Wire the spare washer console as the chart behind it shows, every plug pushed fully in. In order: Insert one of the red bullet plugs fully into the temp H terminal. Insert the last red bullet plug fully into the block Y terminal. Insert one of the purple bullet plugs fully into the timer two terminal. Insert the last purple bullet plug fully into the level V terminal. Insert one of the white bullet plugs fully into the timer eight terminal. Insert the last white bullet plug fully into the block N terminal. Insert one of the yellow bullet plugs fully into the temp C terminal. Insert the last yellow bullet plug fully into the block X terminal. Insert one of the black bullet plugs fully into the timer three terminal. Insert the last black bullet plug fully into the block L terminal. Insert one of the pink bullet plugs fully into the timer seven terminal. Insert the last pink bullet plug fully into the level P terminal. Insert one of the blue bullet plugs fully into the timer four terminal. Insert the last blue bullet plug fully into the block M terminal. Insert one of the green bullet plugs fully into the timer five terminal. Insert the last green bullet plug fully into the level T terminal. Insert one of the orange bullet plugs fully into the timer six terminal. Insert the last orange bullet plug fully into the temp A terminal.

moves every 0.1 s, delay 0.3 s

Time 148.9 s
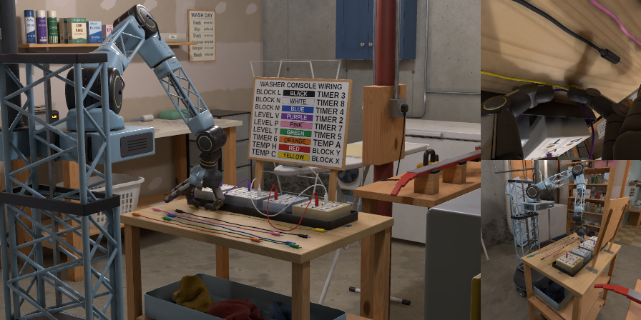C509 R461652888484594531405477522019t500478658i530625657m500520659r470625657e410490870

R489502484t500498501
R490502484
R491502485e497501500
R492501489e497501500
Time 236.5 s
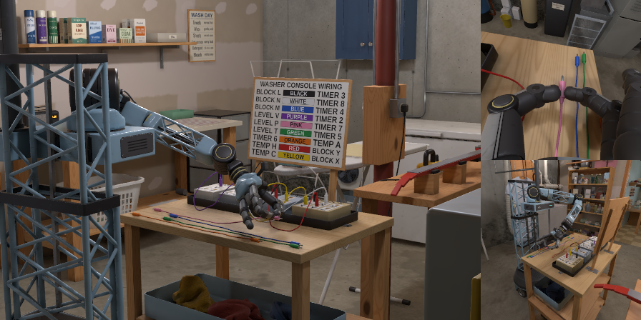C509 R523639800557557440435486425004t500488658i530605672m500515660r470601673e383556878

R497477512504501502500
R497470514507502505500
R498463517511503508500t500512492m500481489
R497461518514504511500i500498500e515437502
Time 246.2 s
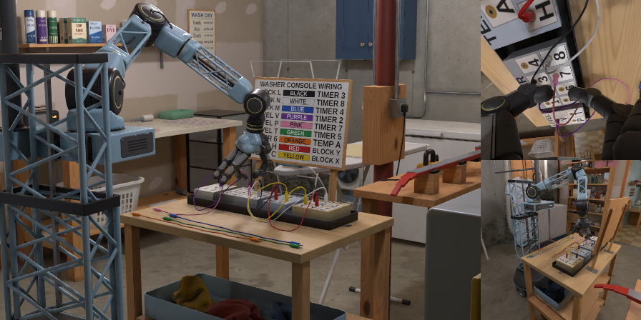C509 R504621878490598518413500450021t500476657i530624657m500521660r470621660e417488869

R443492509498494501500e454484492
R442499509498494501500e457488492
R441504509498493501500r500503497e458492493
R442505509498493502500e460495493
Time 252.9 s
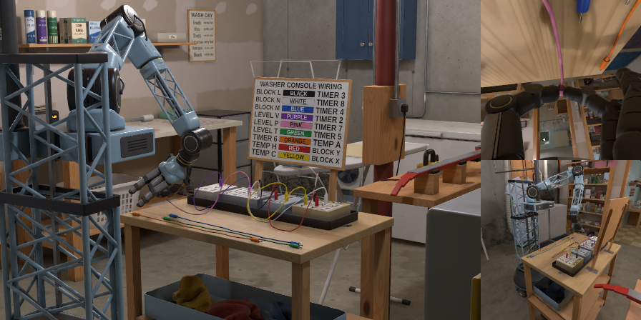C509 R424639884447576537431486429004t500486657i530596676m500513661r470601674e398490871

R507470507493499490500t500511493m500482488r500498501
R506469508489498486500r500497501e454467480
R507469509488498484500t500513492m500478486e447471478
R508470510487498483500t500515490m500475483e447477479
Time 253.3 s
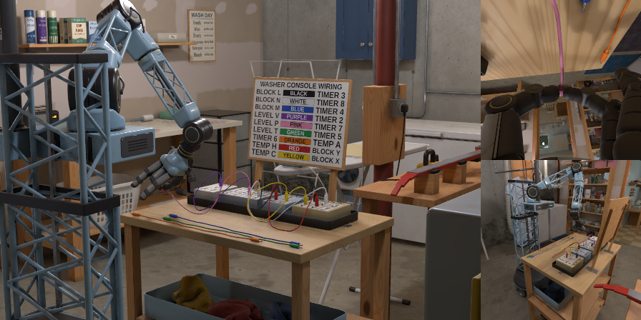C509 R426632885450579534431486429004t500486657i530594676m500513661r470600674e396484868

R511472511487498483500t500517488m500472480r500497501e451485481
R513473514487498483500t500519487m500469477e453495486
R516478516487498483500t500521485m500467474
R518481518487498483500
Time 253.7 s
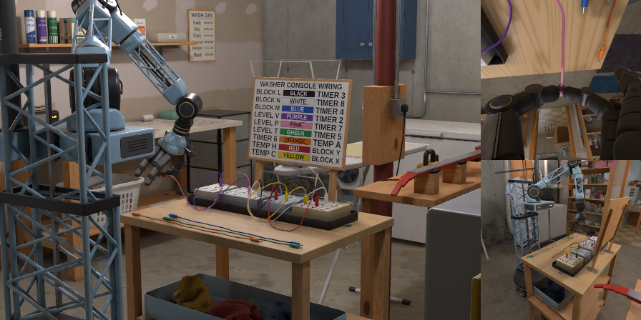C509 R429620888467593519430490429004t500486657i530595676m500513661r470597675e378472861

R520486519487498482500t500522484m500465473
R522489520487498482500
R522493521487498482500
R523497521487498483500
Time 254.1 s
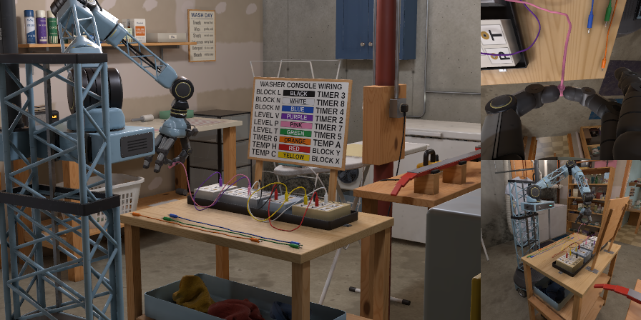C509 R436611894488599501430492429004t500486658i530595676m500514661r470595676e361472857

R523500521487498483500
R523501520487498483500
R523503520488497483500
R524504520488497483500
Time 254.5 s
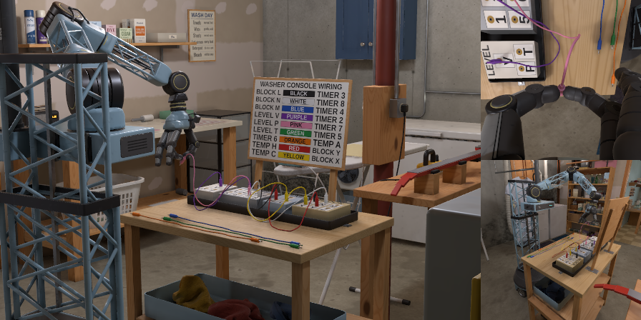C509 R446609902511598483431495428004t500486658i530595676m500514661r470595676e350487860

R523508520488498483500
R522511519487498483500
R520517517488498483500
R517522515488497483500
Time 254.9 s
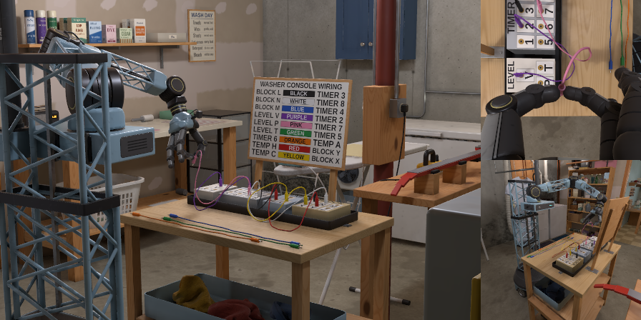C509 R456609909533588467433498426004t500487658i530595676m500514662r470595676e345508866

R512527511489498484500
R508530507490498487500
R505526503494499491500
R503518501t500521485i500499501m500466473r500499501
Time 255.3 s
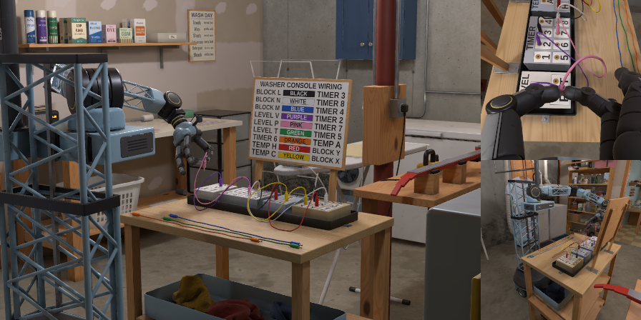C509 R464616916553572454434500425004t500487658i530595676m500514662r470595676e346532870

R501509500t500518488i500496502m500470478r500495502
R500504500500499500500t500515490i500492503m500475482r500492503
Rt500511493i500494502m500480487r500494502
Rt500511494i500499500r500499500
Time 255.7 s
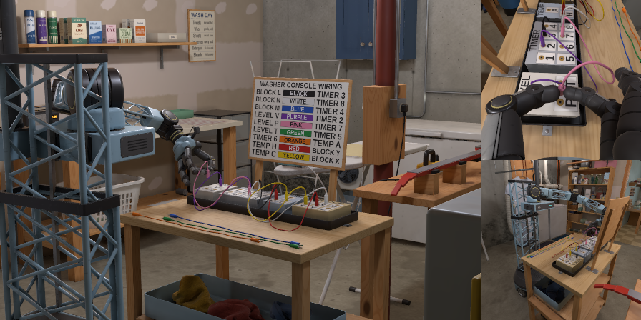C509 R466625917560562450435501424004t500487658i530594676m500514662r470595676e348549870

Ri500503499r500503499
Ri500505498r500504498
hold
Ri500503499r500503499
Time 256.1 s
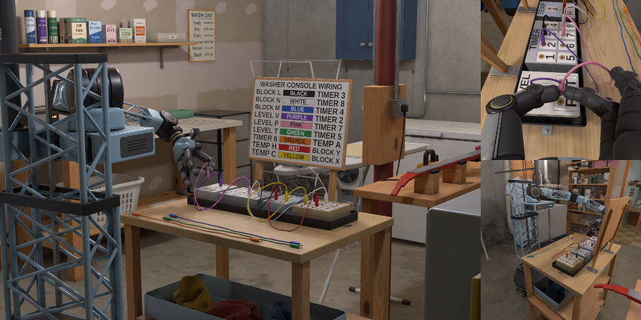C509 R466626917561562450436501423004t500486658i530588679m500514662r470588679e348550870

hold
R500500500
R497504502
R495508505499500499500
R495511504
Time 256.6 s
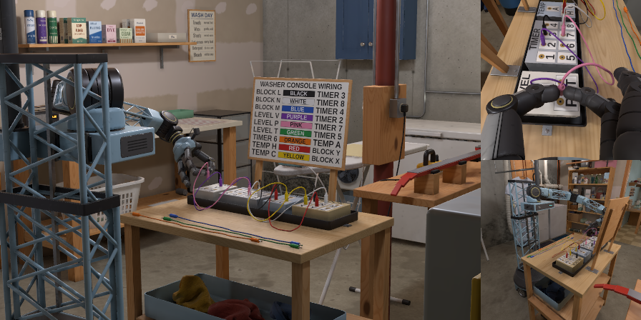C509 R466626917561562450436501423004t500486658i530594677m500513662r470594677e348550870

R498510502
R500507500
R501505500
R500505500
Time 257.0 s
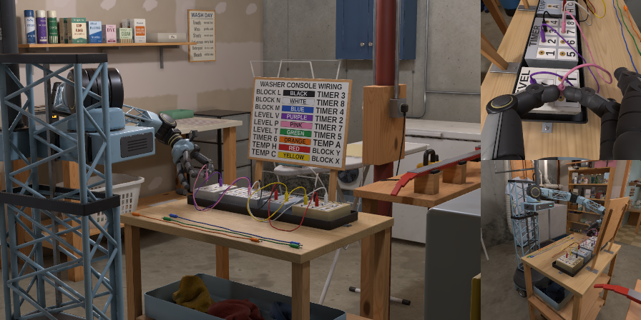C509 R464628918561561450436501423004t500486658i530594677m500514662r470594677e349552870

R500504500
R500504499
R500503499
R500504500
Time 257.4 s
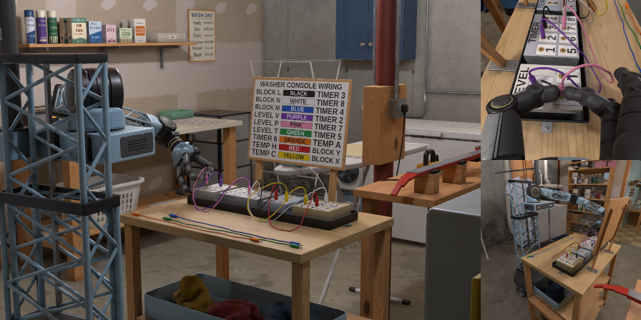C509 R464631919561561449436501423004t500486658i530594677m500513662r470594677e349554870

R500503500
R500504500
R500505500t500514491i500501500m500477485r500501500
R500505500t500516490m500474482
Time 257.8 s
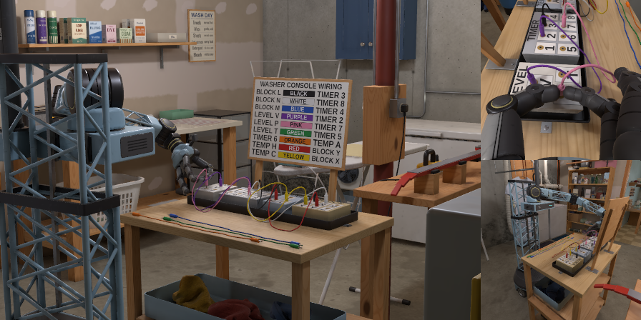C509 R464632919561561450436501423004t500486658i530594677m500514662r470594677e350554870

R501504500t500518488m500471479
R500504500t500520486m500468476
Rt500522484m500465472
R500503500t500523483m500464470
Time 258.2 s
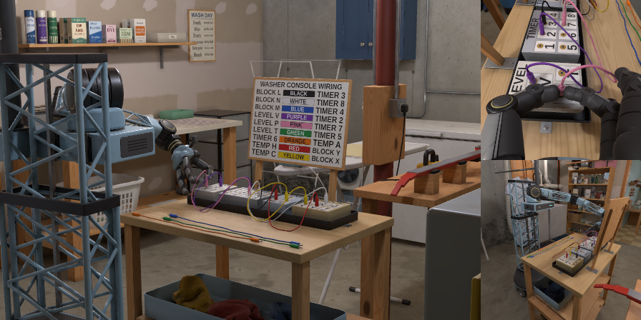C509 R464633919561561449436501423004t500487658i530595676m500514662r470595676e350555870

Ri500499500
hold
Rt500521485i500502499m500466473r500502499
R500502500t500512491i500513493m500478484r500513493
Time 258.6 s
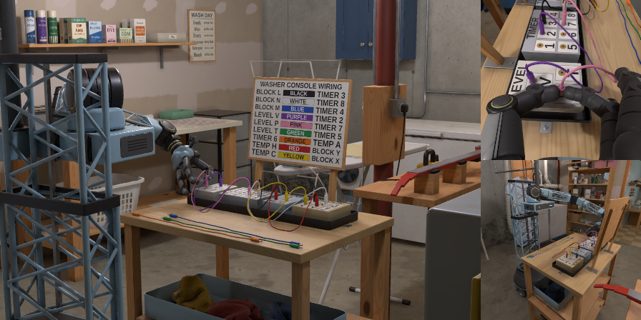C509 R464634919561561449436501423004t500487658i530595676m500514662r470595676e350556870

R500501500t500500497i500521488m500495495r500521487
R500500500t500494499i500521487m500503498r500519488
R501497499t500494500i500518487m500504499r500516489
R501492498t500494500i500512490m500505500r500512491
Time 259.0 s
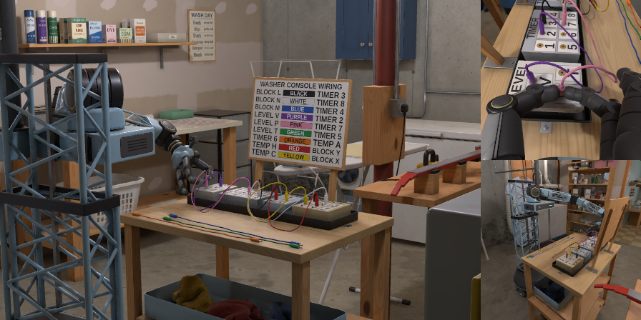C509 R464634919561561449436501423004t500486658i530601673m500514661r470601673e350556870

R502488496t500497501m500503501r500508493
R502487494t500499500m500501500
R503490494t500505500i500502499m500497500r500502498
Rt500506500m500495500
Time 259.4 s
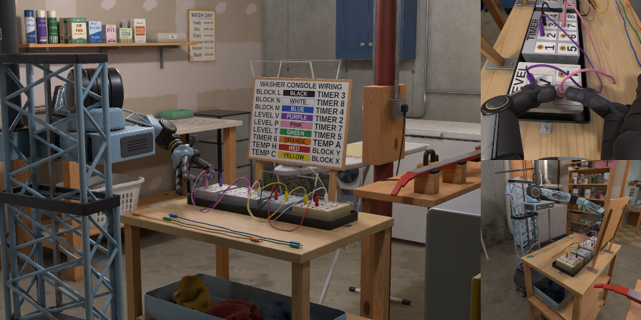C509 R464632918561561450436501423013t500481658i530622659m500517660r470622660e350555870

R501500499
Rt500504500m500495500
R500501500t500503500m500495500
R501501500t500503500m500495500
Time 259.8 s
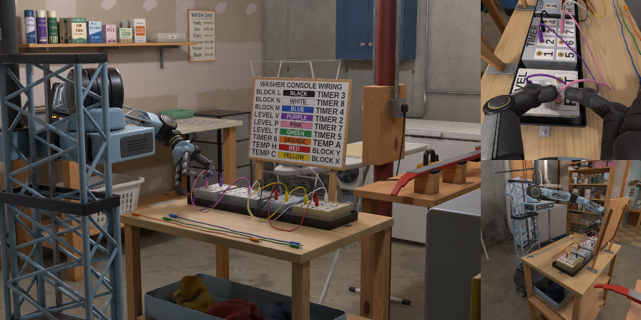C509 R465629916561561450436501423007t500484658i530625656m500515660r470625657e348552870

R501502500t500504500m500495500
R501502499t500504500m500495500
R501503498t500502498m500495497
R502505498t500503497i500498502m500494496r500497503
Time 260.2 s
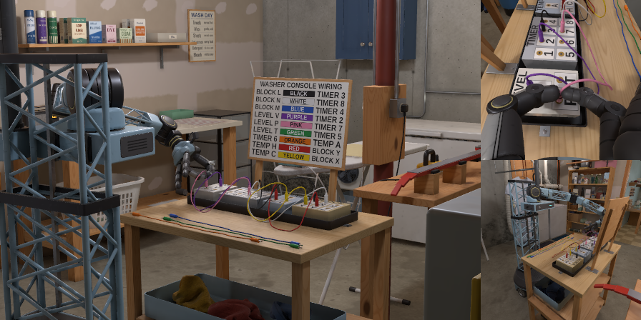C509 R465629917561561450436501423000t500487658i530625657m500510660r470625657e348553870

R502507498i500497502m500493496r500495504
R502508498i500497503r500495504
R502509498t500504499i500498502r500495504
R502510499i500495504m500493497r500497503
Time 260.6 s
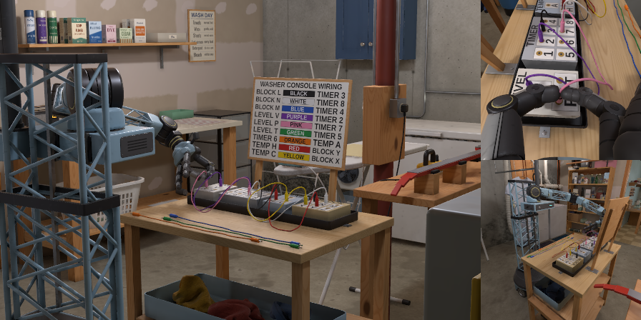C509 R465630916561561450436501423000t500487658i530625657m500509660r470624657e348553870

R501510499t500505499i500497502m500492497r500497503
R501511498t500505498m500491496r500497502
R501512498t500506498r500499501
Rm500490496r500499500
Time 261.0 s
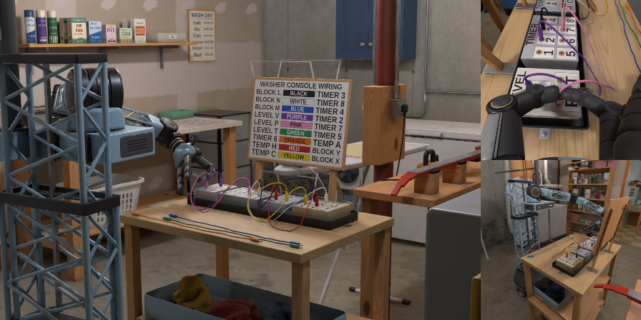C509 R466631916561561450436501423000t500487657i530619662m500509659r470619662e349554870

Rt500507498i500505496m500489496r500498501
R500511498r500499500
Ri500504497m500488495r500498502
hold
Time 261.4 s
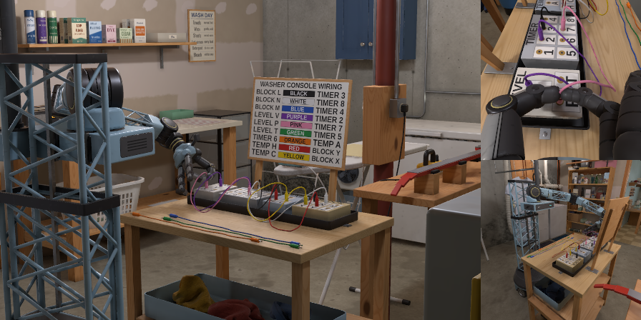C509 R466631916561561450436502423000t500488656i530614666m500509658r470616664e349554870

R500508498t500508497m500487494r500497502
R500505498m500486494r500498501
R500503498t500505499i500502498m500491497r500502498
R501501498t500497501i500505496m500502500r500508494
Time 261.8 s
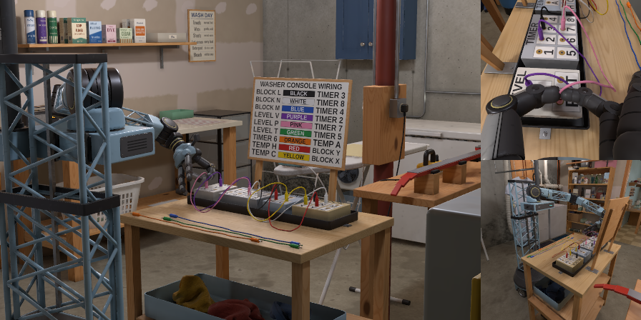C509 R466631916561561450436502423000t500488656i530616664m500509658r470614666e349554870

R501500498t500491502i500508493m500511502r500511491
R501499499t500489502i500509492m500513502r500510492
R497495502t500490502i500505496m500513502r500506495
R492490506t500495500i500504497m500505500
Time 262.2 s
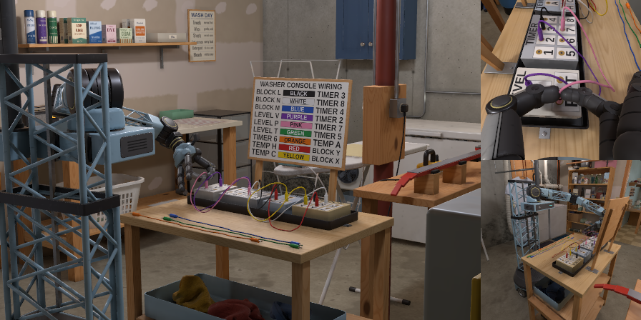C509 R466631916561561450436501423000t500486656i530618663m500509658r470617663e349553870

R485483508
R481477507i500501499m500499500
R481471500m500499500
R483470490t500501501i500501499
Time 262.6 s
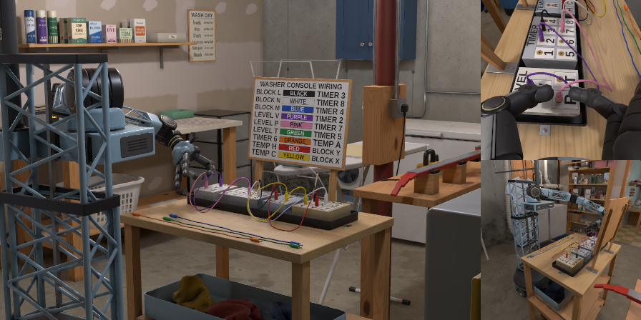C509 R464628917561561450436501423021t500477658i530624658m500522660r470625657e348553870

R486473479502501503500
R488477472505501507500
R489483467508501511500
R488490464509501514500
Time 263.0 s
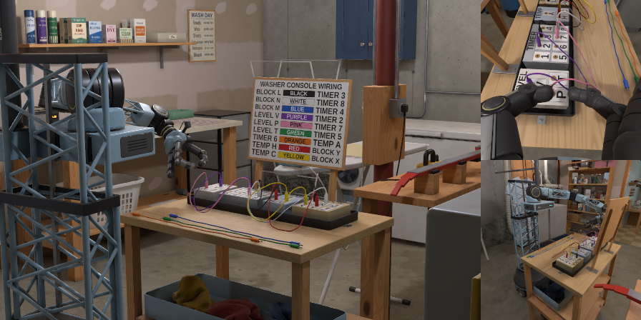C509 R457617916561561450436501423021t500477658i530623658m500521660r470625657e341546868

R488495463510501516500
R488499463511501516500
R488502463511501516500
R488503462510501516500
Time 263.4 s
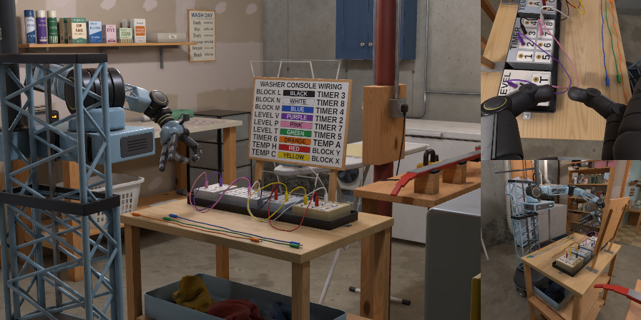C509 R452612905552573456435500424020t500478658i530623658m500521660r470625657e332529863

R489505463510501516500
R489508463511501516500
R489512465511501516500
R490516466511501517500
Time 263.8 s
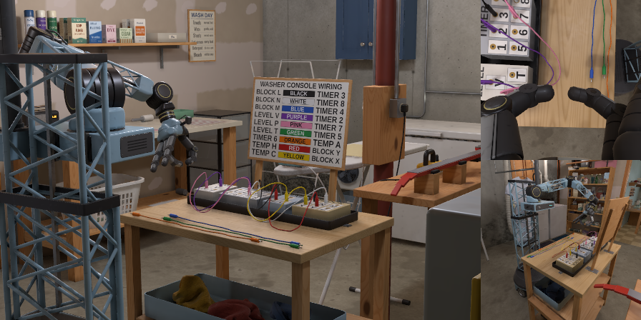C509 R446613888532590470435497424020t500478658i530623658m500521660r470625657e332506858

R492521469510501517500
R493525472510501517500
R493529476510501516500e560480512
R495532479511501516500e562492516
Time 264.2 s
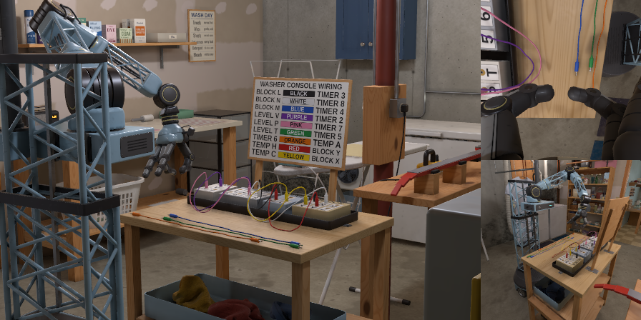C509 R441619875511598484435495424020t500478658i530623658m500521660r470625657e343484856

R496531483510501514500e557502517
R497528487508501511500
R497521491504500507500
R498514494
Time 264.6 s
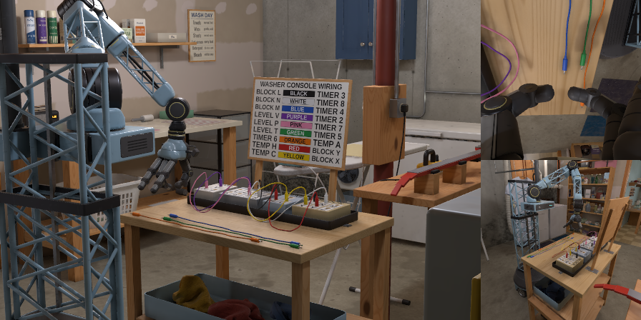C509 R438631866489599499436492424020t500478658i530623658m500521660r470625657e366475860

R499506498
R500502499
hold
hold
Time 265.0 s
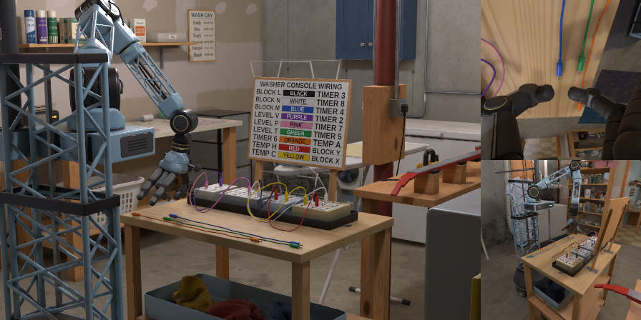C509 R437638863481598504436491424020t500478658i530623658m500521660r470625657e379479865

hold
R502504499503501504500
R503508498505501508500
R505512496507502511500
R505511496509502514500
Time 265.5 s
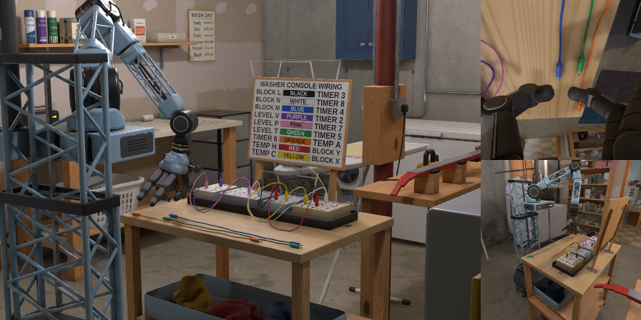C509 R437639863481598504436491424020t500478658i530623658m500521660r470625657e379479865

R504511496510502515500
R505511497511502515500
R503512497511502515500e557525505
R502512496510503515500e556529503
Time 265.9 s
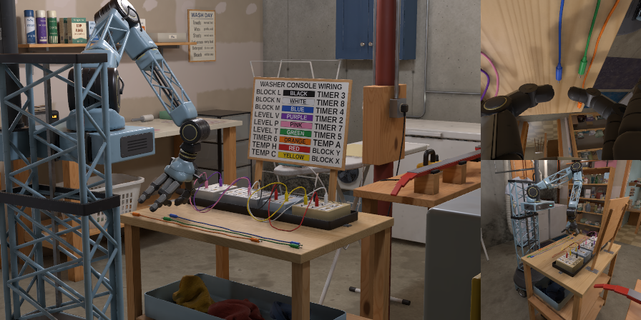C509 R438643862466593515436489424020t500478658i530623658m500521660r470625657e394483868

R503512498509502514500e549528502
R503512499507502511500
R501512499504501506500
R500511499t500501500m500498500
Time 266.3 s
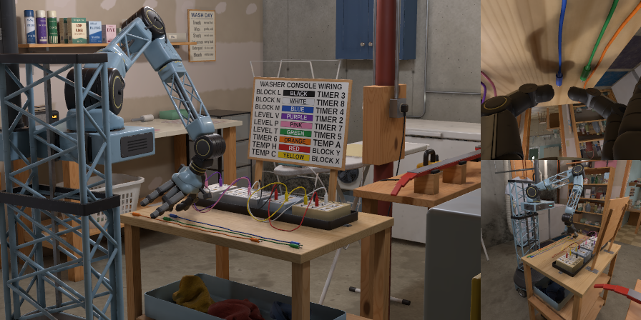C509 R439647861450582529436487425020t500478658i530623658m500521660r470625657e416491870

R499508499501500501500t500505500m500495500
R500506500
R500505499m500495500
Rt500503501m500495500
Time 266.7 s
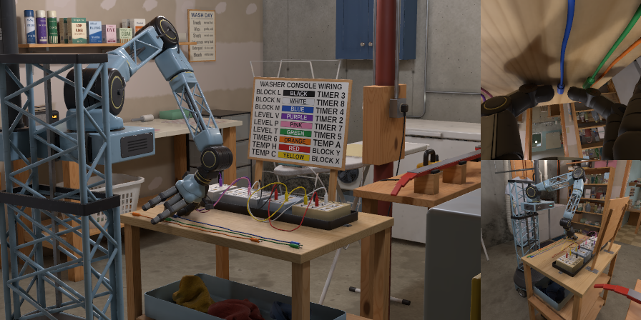C509 R439652861444576533436486425018t500478658i530623658m500520660r470625657e427499870

Rt500502501m500495500
R498504498t500502501m500495500
Rt500503501m500501500
hold
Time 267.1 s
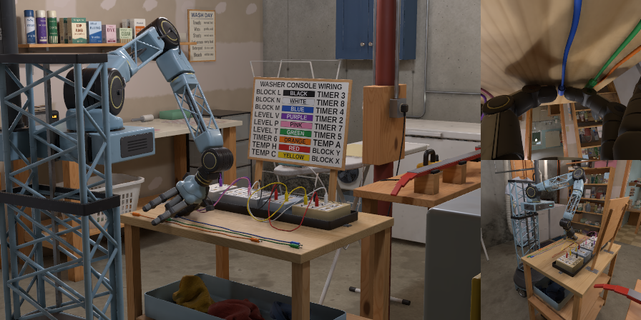C509 R439652862444576534436487424008t500483657i530623658m500514660r470625657e428500870

Rt500502499i500501499m500493496r500499501
Rt500509495i500498502m500478487r500494505
Rt500516490i500494505m500468477r500493506
R499503499t500519488i500491507m500466474r500493506
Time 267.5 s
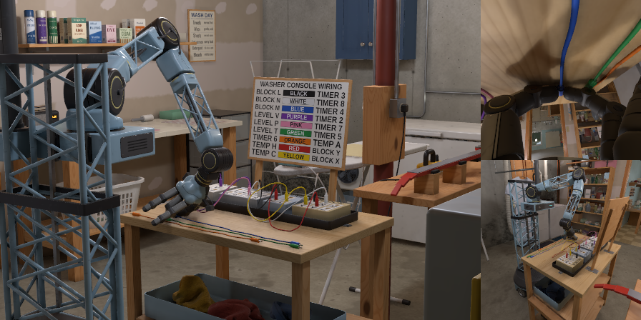C509 R439652862444576534436487425006t500485657i530623658m500514660r470625657e428500870

R499502499t500520487i500491507m500465473r500492506
R499500499i500493505r500492506
R499495499r500492506
R500489499i500499501r500492505
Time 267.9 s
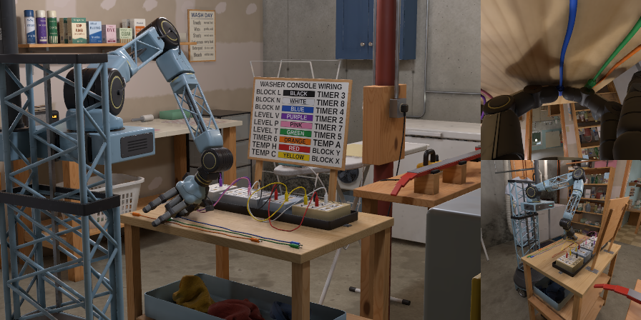C509 R439652861444576534436487425004t500484657i530614666m500512660r470618663e428500870

R501479499t500518488i500500499m500469475r500492505
R502474499t500515491i500498501m500473480r500492505
R501474499t500512493i500496502m500478485r500492505e491477494
R501479499t500509495i500492504m500482488r500492504
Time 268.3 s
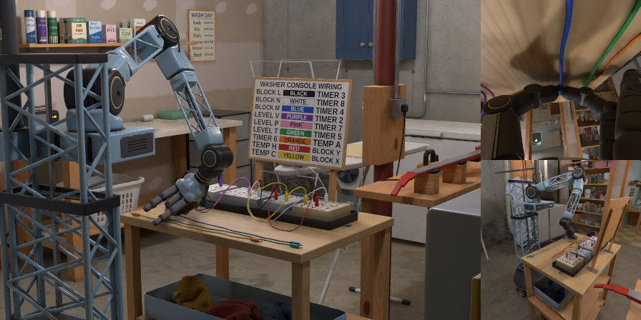C509 R439649861444576534436486425004t500484657i530607671m500511661r470608670e428498870

R500487499i500495503r500497501
R501495499
Ri500497501r500499500
Ri500499500r500497501
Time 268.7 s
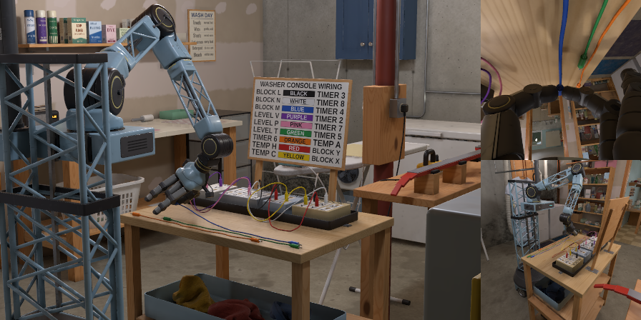C509 R439640861444576534436486425004t500484658i530601674m500511661r470598675e425490867

hold
R502497501i500498500r500497501
R505491502
R509482503499500498500
